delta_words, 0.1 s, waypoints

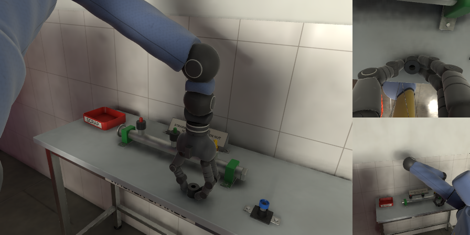R 65 468 585, 0 100 -1, 86 0 -51, 30, tips 0 -27 177, 15 25 178, -15 25 179. Base. Camera 1293, 1 40 92, 100 -4 0

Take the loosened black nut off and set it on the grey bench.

R right 1 up 4 open 5t500497500i500503500m500503500 B500500500
